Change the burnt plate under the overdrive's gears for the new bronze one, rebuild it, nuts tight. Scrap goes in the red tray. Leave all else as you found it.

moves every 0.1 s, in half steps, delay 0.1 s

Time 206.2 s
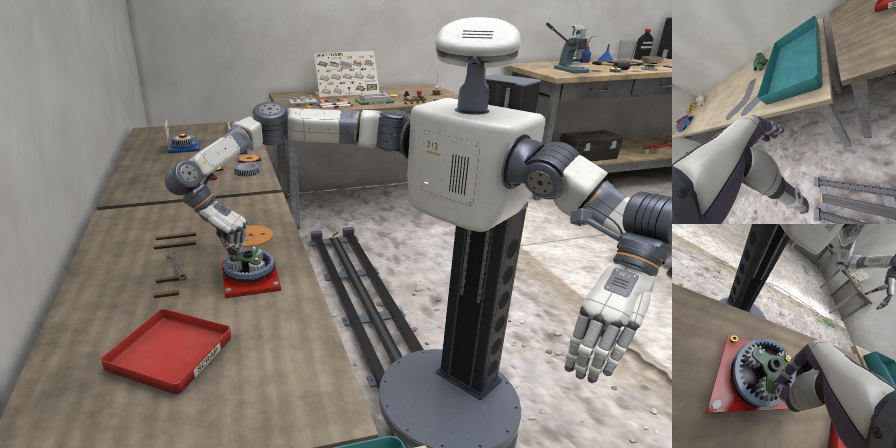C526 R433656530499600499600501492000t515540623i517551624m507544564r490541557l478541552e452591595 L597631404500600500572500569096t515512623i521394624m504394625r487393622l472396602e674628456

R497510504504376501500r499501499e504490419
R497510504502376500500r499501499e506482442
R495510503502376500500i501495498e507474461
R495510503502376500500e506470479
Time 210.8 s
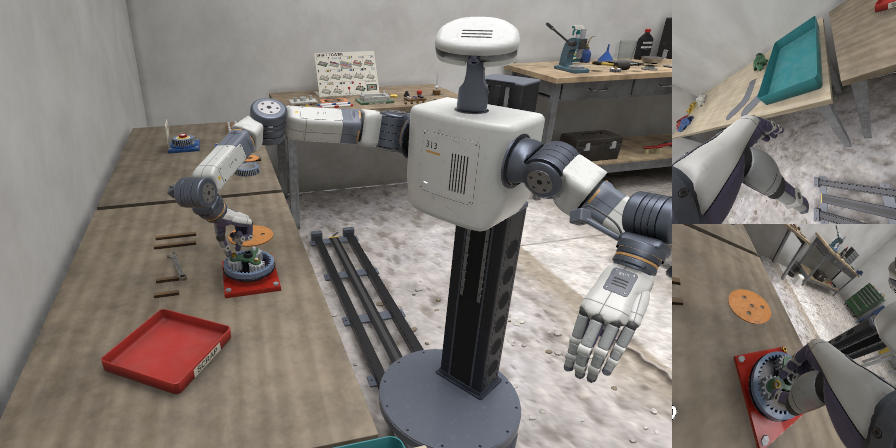C526 R432655531500600501565500576007t515531624i515563626m507543575r490541565l478539560e453586577 L597631404500600500572500569096t515512623i521394624m504394625r487393622l472396602e674628456

R498500502500622500500e495508564
R500500502500622500500
R500498500500620502500
R500498500498622502500
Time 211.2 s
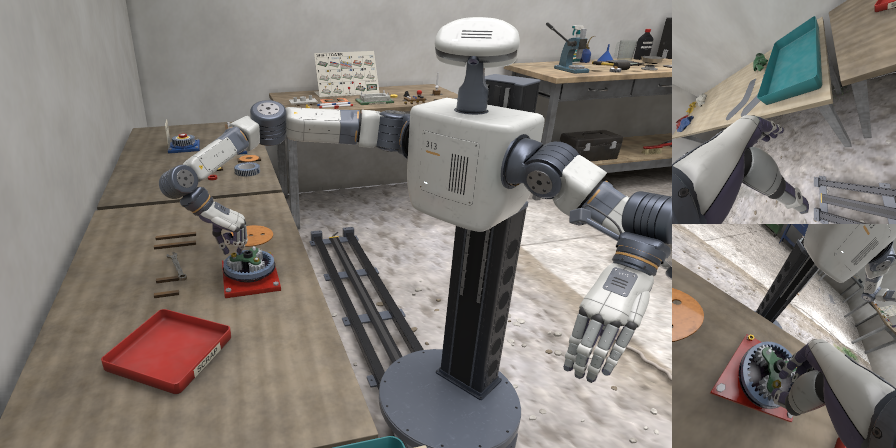C526 R432655531500600501600500502007t515531624i515563626m507543575r490541565l478539560e452588589 L597631405500600500572500569096t515512623i521394624m504394625r487393622l472396602e674628456

R500498502498622502500
R502500502498624502500
R502500502498618502500
R502500500498610502500
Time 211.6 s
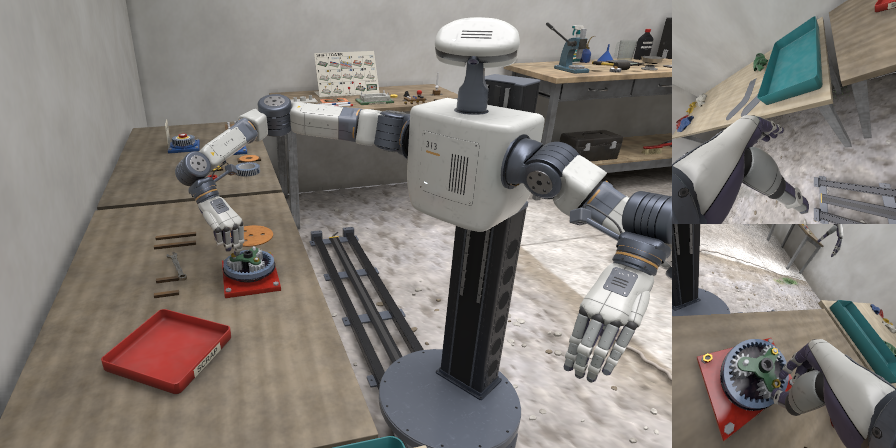C526 R432655531500600502568501427007t515531624i515563626m507543575r490541565l478539560e455588611 L597631405500600500572500569096t515512623i521394624m504394625r487393622l472396602e674628456

R502502498498600502500
R502502498498584502500
R502502498498562502500
R502500498498534502500
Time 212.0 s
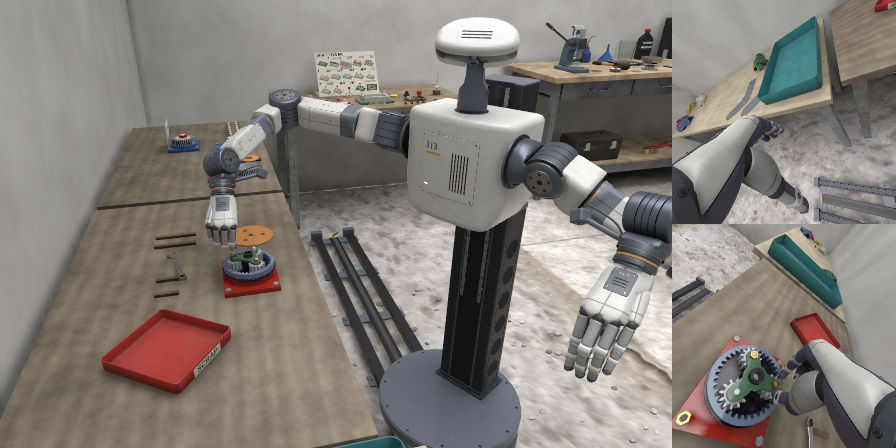C526 R432655531500600501506501400007t515531624i515563626m507543575r490541565l478539560e461588626 L597631405500600500572500569096t515512623i521394624m504394625r487393622l472396602e674628456

R502500500500512500500
hold
hold
Rt500502500i500497500
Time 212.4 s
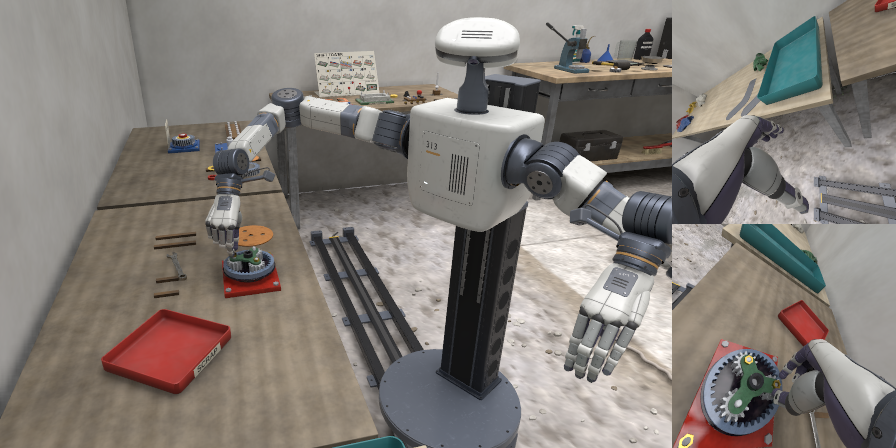C526 R432655531500600500491500400007t515531624i515563626m507543575r490541565l478539560e462588628 L597631405500600500572500569096t515512623i521394624m504394625r487393622l472396602e674628455

Rt500505500i501494500
hold
R500502500t500505500i501496500
Rt500503499i500496499m500500499
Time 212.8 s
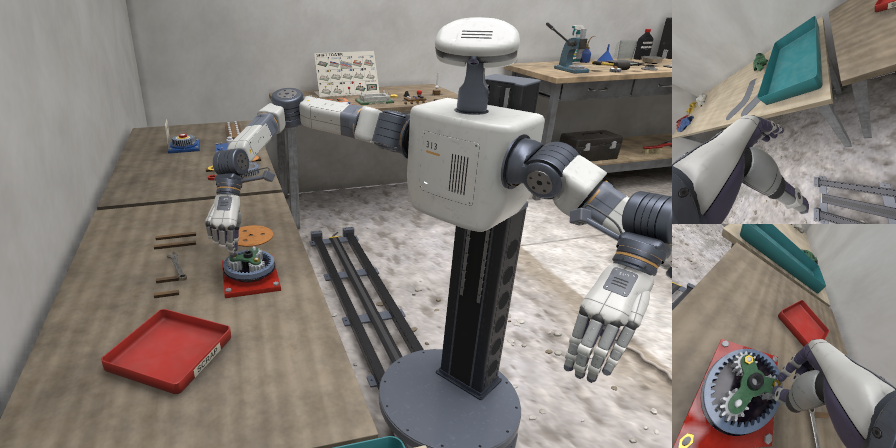C526 R432655531500600500491500400000t515535624i516558626m507543575r490541565l478539560e462588628 L597631405500600500572500569096t515512623i521394624m504394625r487393622l472396602e674628455

Rt500501500i500499500m499500500
Rt500502499i500497499
Rt500506498i501493498m500500498r500500499l501501498
R500504500t500508498i501491497m500500497r500500497
R500506500t500504499i501495498m500500497l501500497
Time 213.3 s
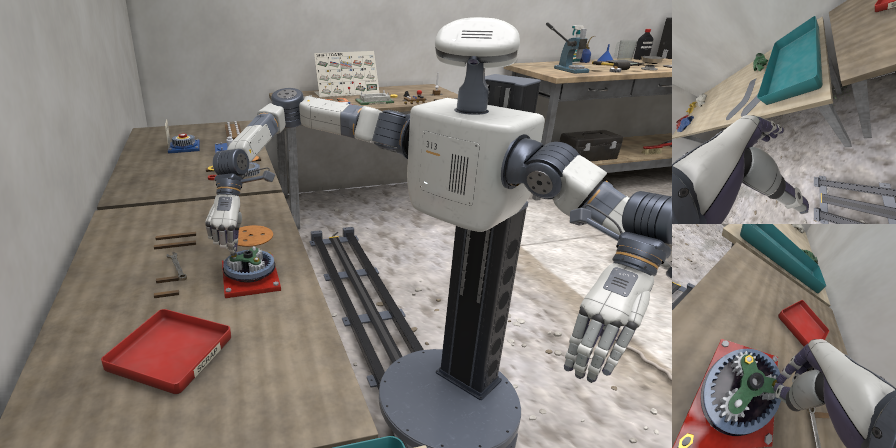C526 R432655531500600500491500400000t515540623i516553625m506543573r490541565l479539559e462588628 L597631405500600500572500569096t515512623i521394624m504394625r487393622l472396602e674628455

R500510500t500497502i500503501m500500499r500499500l501500500
R500510500500484500500t500497501m500500502r500500502l500500502
R500512500500460500500i499505501r500500502l500500502
R500512500502432498500m500500502r500500502
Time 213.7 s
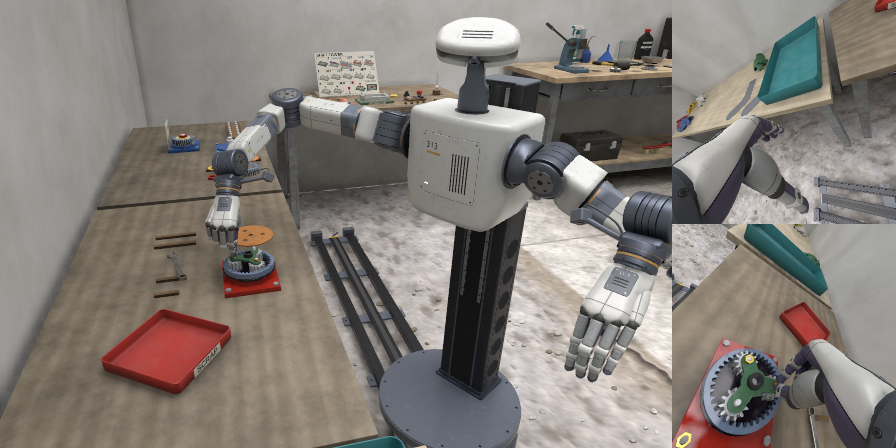C526 R432656531499600500498500400000t515540624i517553625m506543573r490540565l479539559e462588628 L597631405500600500572500569096t515512623i521394624m504394625r487393622l472396602e674628455

R500512500502410498500t499497501i499505502
R502512500502392498500i499505502
R502512500500382498500t500501500i500501501
R502510500500378498500t500506498i501494498m500500498r500500498l500500498
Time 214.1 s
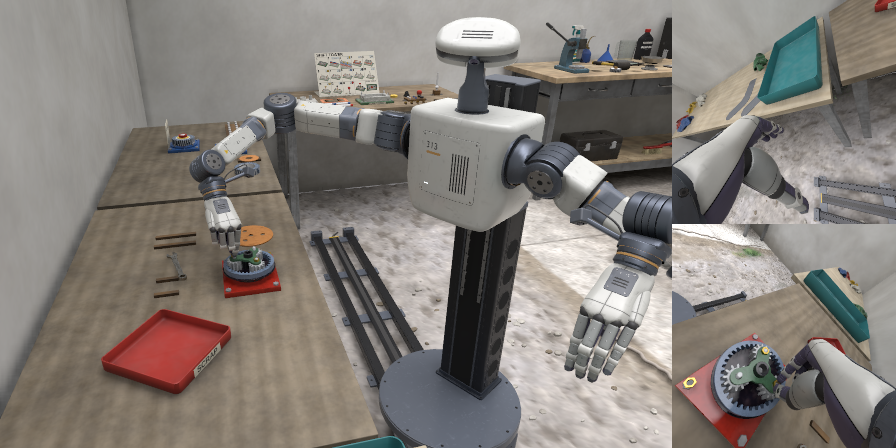C526 R432656531499600501556501417000t515537624i516557626m506543574r490540566l479539559e457589618 L597631405500600500572500569096t515512623i521394624m504394625r487393622l472396602e674628456

R502508500500376498500i501493498m500500497r500500497
R502508500502374498500t500503499i501495498m500500497l500500497e484500380
R500510502502374498500t499501500i500498499m500500497r500501498e491500385
R500508502502374498500t499500500m500500499e499496398
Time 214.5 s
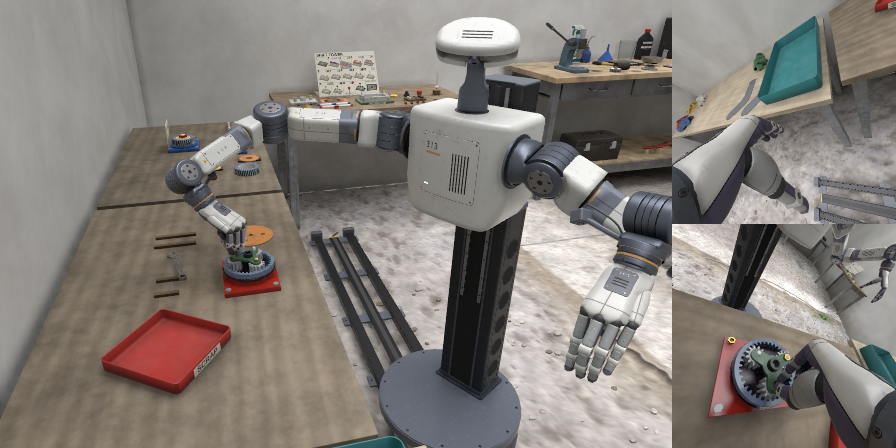C526 R433656531499600500599501486000t516540623i516555625m506543571r490540563l478539557e453591597 L597631405500600500572500569096t515512623i521394624m504394625r487393622l472396602e674628455

R500508502502376498500t499501500i500498499l501500500e504494417
R500508502502376500500i501497499
R500508502502374500500t500502500
R498508502502376500500t500503499i501496499m500500499r500500499l500501499
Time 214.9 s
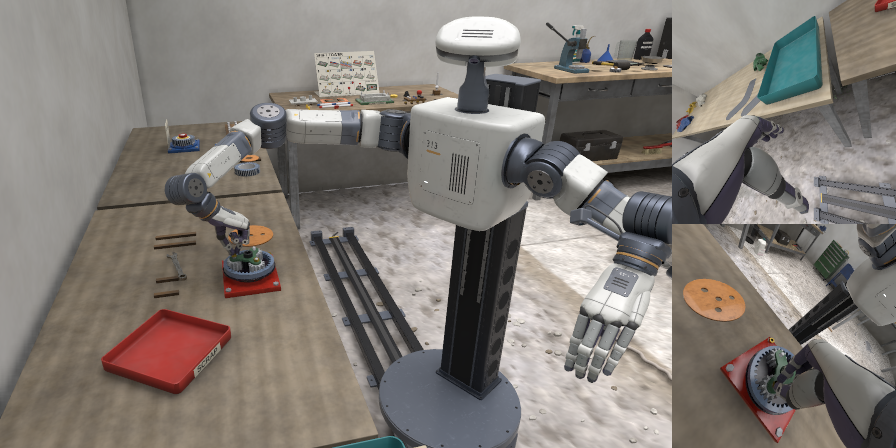C526 R433656531499600499576501565000t516541624i516555625m506543570r490541562l479539556e453589581 L597631405500600500572500569096t515512623i521394624m504394625r487393622l472396602e674628456

R498510502502376498500m500500498
R498510502502374498500t499502500i500498500r500500498e503470507
R498510500502374498500r500500499
R498510500502376500500t499501500
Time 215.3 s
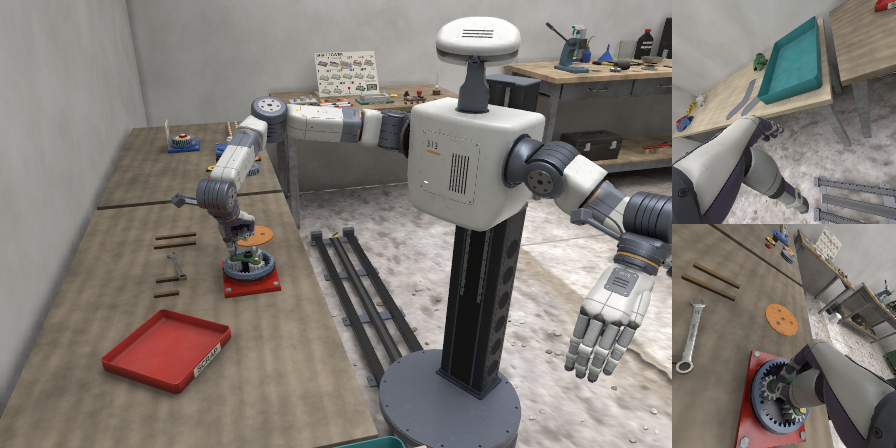C526 R432656531500600500503500600000t516541624i517553625m506543568r490541561l479540555e453584579 L597631405500600500572500569096t515512623i521394624m504394625r487393622l472396602e674628456

R498510502500376500500t499499500i500501500m500500501r500500501l500500501
R498510502500374498500m500500502
R498510502500374498500r500500502l500499502
R500510500500374498500t499498500m500500502
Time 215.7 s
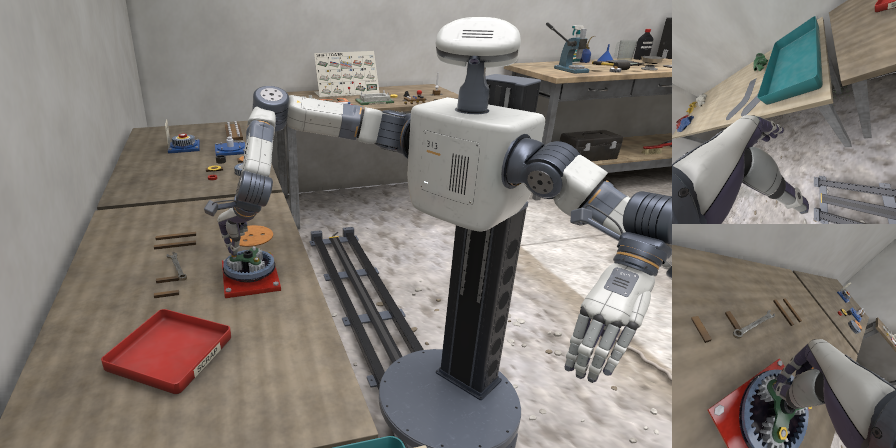C526 R432656531500600500428500569000t516541624i517554625m506543570r490541562l478540556e453580589 L597631405500600500572500569096t515512623i521394624m504394625r487393622l472396602e674628456

R500510500500374498500t499500500r500500502e511524613
R500510500500374500500m500500502l501500501e519536625
R500510502500374500500t499501500i500498500m500500501
R500510502500380500500
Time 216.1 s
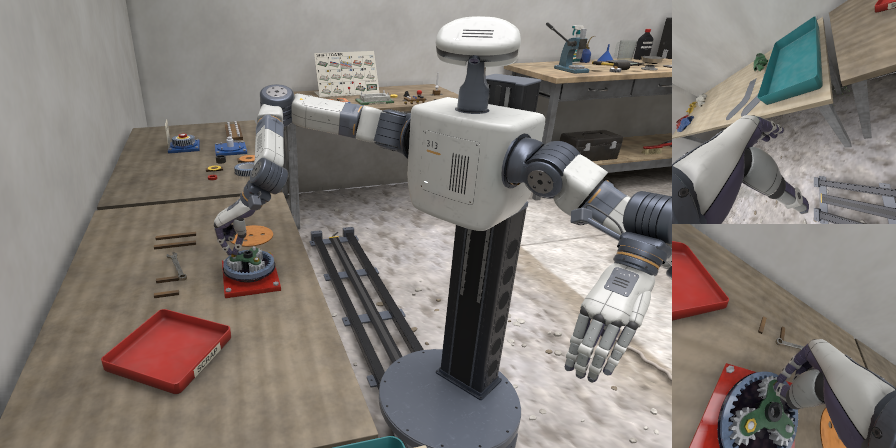C526 R432656531500600500400500492000t516541624i516555625m506543572r490541564l479539558e456582610 L597631405500600500572500569096t515512623i521394624m504394625r487393622l472396602e674628456

R500510502500390500500m500500499r500500499l500500499
R500510502500400500500t499500500
R499510504498414500500i500499500
R499510504498428500500l500500501
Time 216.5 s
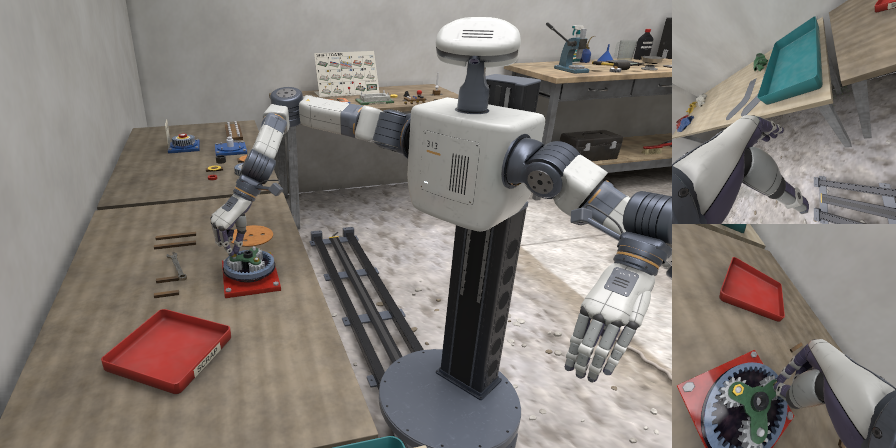C526 R432656530500600501431501428000t516541624i516554625m506543571r490541563l479539557e461587627 L597631405500600500572500569096t515512623i521394624m504394625r487393622l472396602e674628456

R497508504498454500500m500500501r500500501
hold
Ri500500499
Rm500500501
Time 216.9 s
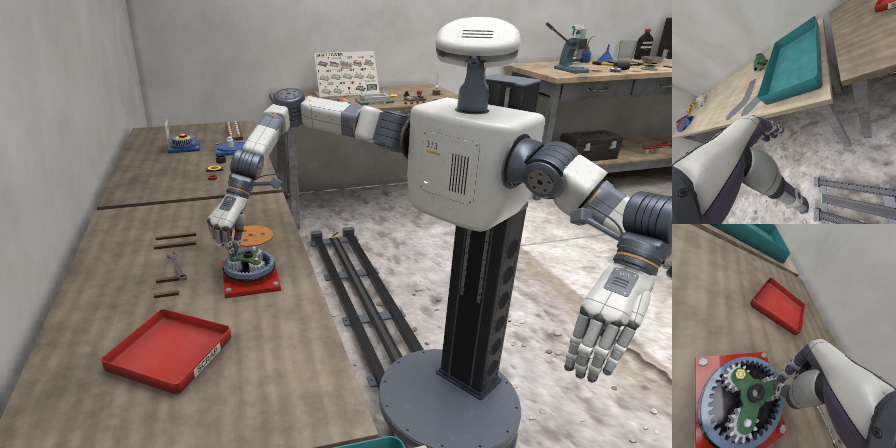C526 R432656531500600500452500412000t516541624i516554626m506543572r490541564l478539558e463588630 L597631405500600500572500569096t515512623i521394624m504394625r487393622l472396602e674628456

Rt499500501r500499501
R500508502502508500500t499499501
R500506502502528500500t499496501i500503501m500500501l500500501
R500504502502554498500t499491501i499506501r500500501e493510491
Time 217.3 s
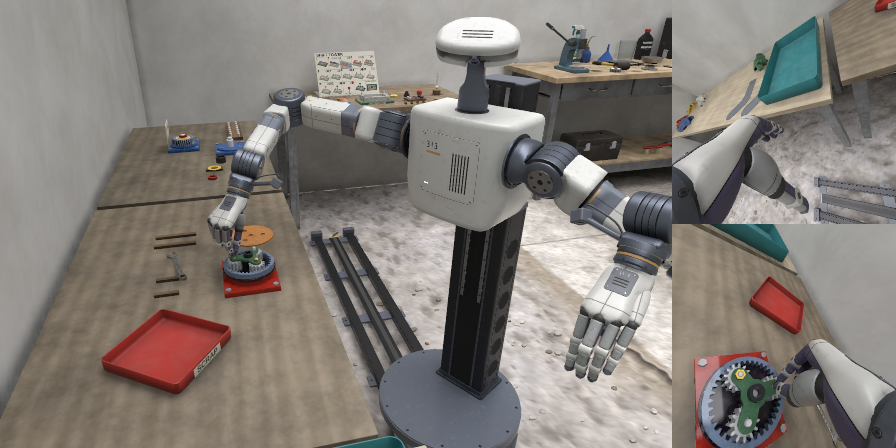C526 R432655531499600500449500414000t516542624i516555625m506543573r490540565l478539558e463588630 L597631405500600500572500569096t515512623i521394624m504394625r487393622l472396602e674628456

R500500502500578498500t499489500i499507500m500500501l500500501e488518478
R500498502500596500500t499489501i499506500m500500501
R500496500500608502500t500493500
R500496498500614502500t500498500
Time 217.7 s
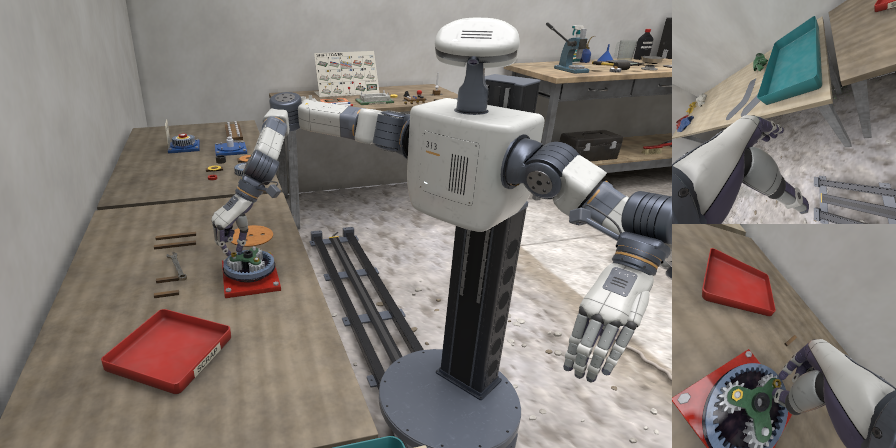C526 R432655531501600501412501452007t515531624i515562625m506543574r490540566l478539559e461590626 L597631405500600500572500569096t515512623i521394624m504394625r487393622l472396602e674628455

R500498498500618502500
R500500498502620502500t500501500e469488383
R500502498502618500500
R500500498502618500500
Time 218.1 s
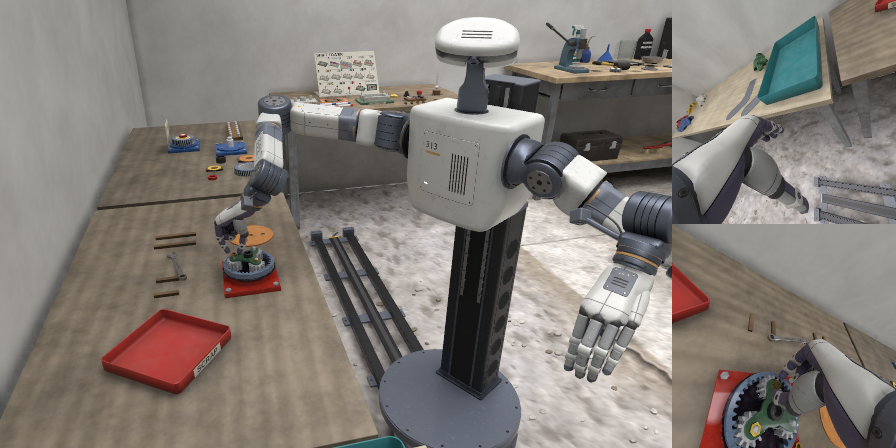C526 R432655531500600500405500530008t515530624i515563625m506543574r490540566l478539559e454588608 L597631405500600500572500569096t515512623i521394624m504394625r487393622l472396602e674628455

R502500500502618500500e493488399
R502502500502620500500e501464401
R500502498502618500500e507456412
R500506498500614500500
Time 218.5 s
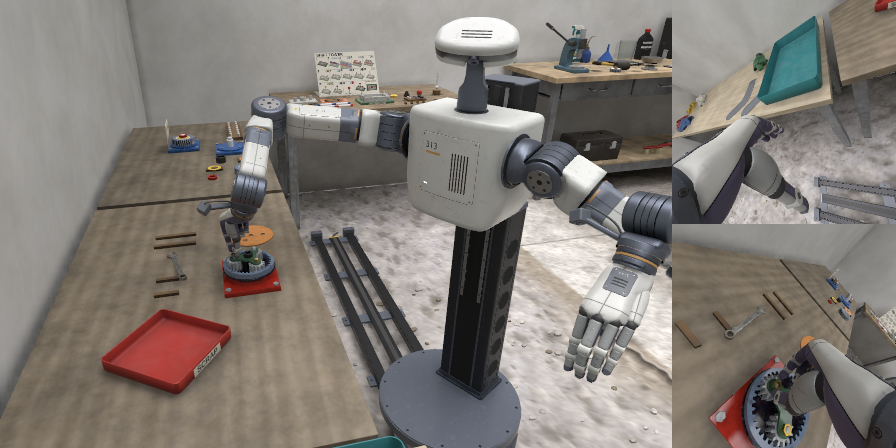C526 R432656531500600500456500590008t515530624i515563625m506543574r490540566l478539559e453586588 L597631405500600500572500569096t515512623i521394624m504394625r487393622l472396602e674628456

R500508500500594500500e503508460
R500512502500570500500e500516476
R498506502500540500500
hold
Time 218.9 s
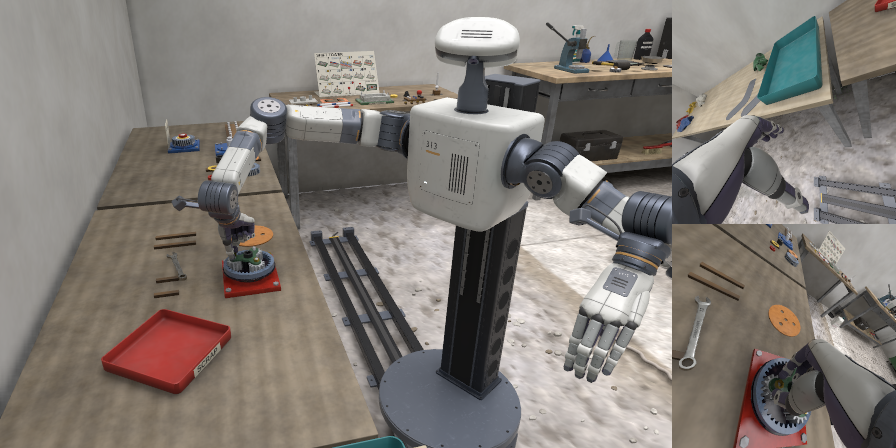C526 R432657531500600500514500599008t515530624i515563625m506543574r490540566l478539559e453585579 L597631405500600500572500569096t515512623i521394624m504394625r487393622l472396602e674628456

R500500498500502500500
hold
hold
Rt500505500i500495500
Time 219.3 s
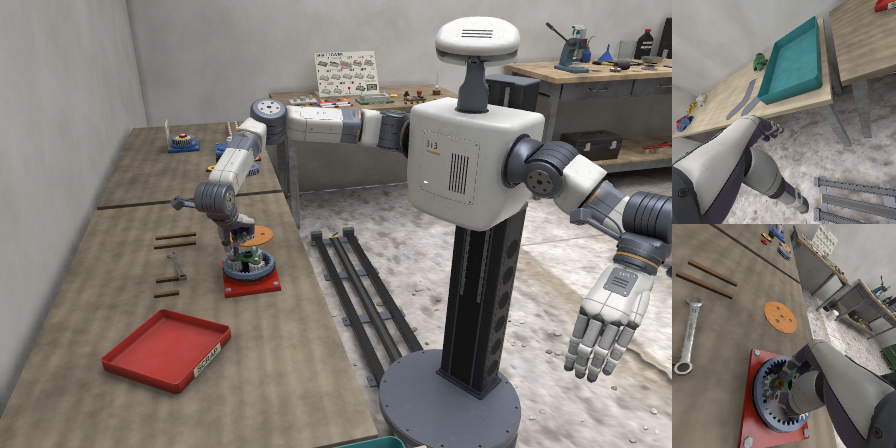C526 R432657531500600500517500599008t515530624i515563625m506543574r490540566l478539559e453585578 L597631405500600500572500569096t515512623i521394624m504394625r487393622l472396602e674628456

hold
Rt500505500i501494500
Rt500502499i500497499
R500502500t500506498i501492497m500500498r500500499l501500499
Rt501511496i502488495m500500497r500500497l501500497
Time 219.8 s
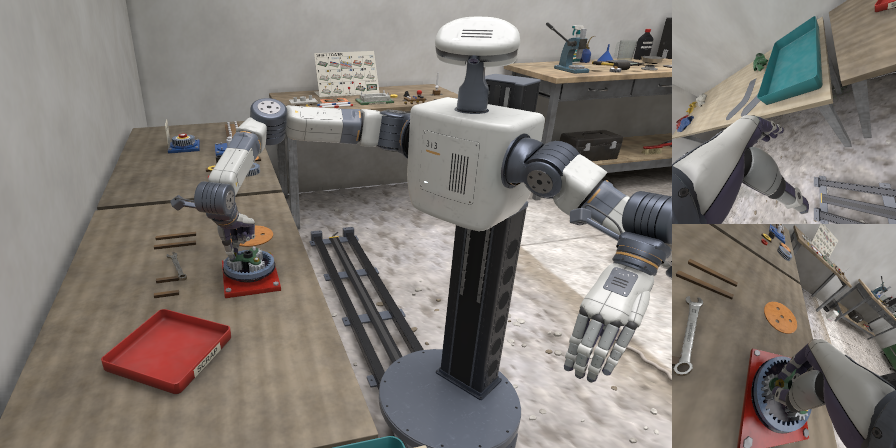C526 R432657531500600500517500599003t515534625i515560626m506543574r490540566l478539559e453585578 L597631405500600500572500569096t515512623i521394624m504394625r487393622l472396602e674628456

Rt501513496i502487495m500500497
Rm500500497r500500497
Rm500500497r500500497l500500498
Ri502488496m500500497l501501498
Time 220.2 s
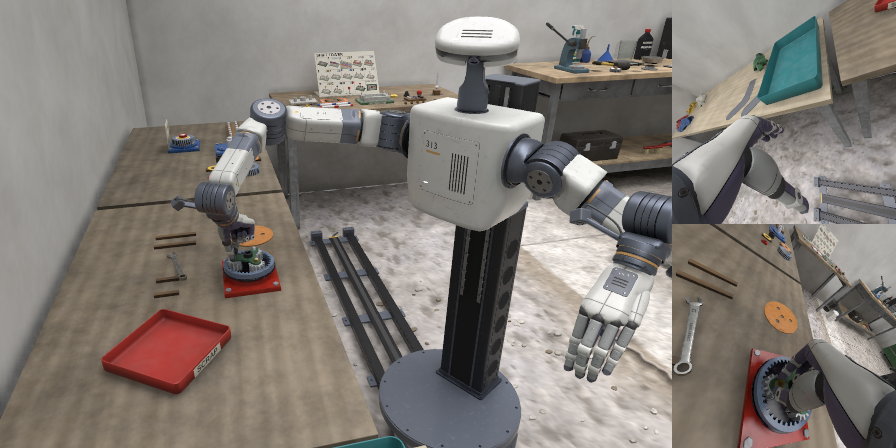C526 R432658531500600500517500599001t515535624i516558625m506544571r490540563l479539556e453585578 L597631405500600500572500569096t515512623i521394624m504394625r487393622l472396602e674628456

R500500500500488500500m500500497r500500497l501501498
R500498500500470500500t502512496m500500497r500500497l500501498
R500498502500444500500
R500498502500418500500m500500497r499501498l500500498
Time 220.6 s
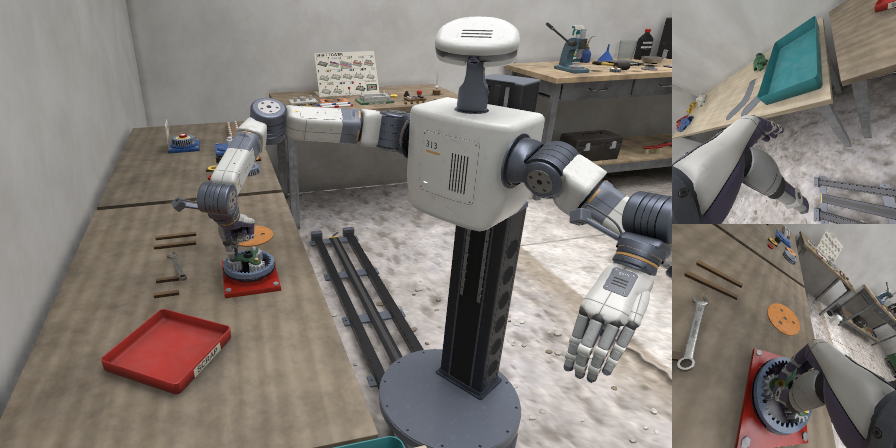C526 R432658531500600500508500600001t515535624i516558625m507544567r491540559l479540554e453585578 L597631405500600500572500569096t515512623i521394624m504394625r487393622l472396602e674628456

R500498502500400500500
R500498502500394500500
R498500502500392500500m500501498r500501499l500501499e502478557
R498498500500392500500
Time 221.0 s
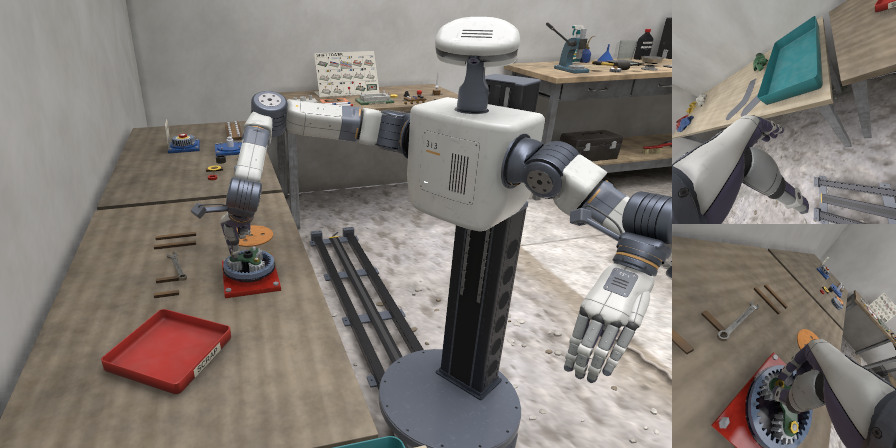C526 R432658531500600500449500586001t515534624i516558625m507544565r490541557l479541552e453581586 L597631404500600500572500569096t515512623i521394624m504394625r487393622l472396602e674628456

R500498500500394500500
R500498500500394500500r500502499e508520597
R498500500500394500500
R498498500500394500500
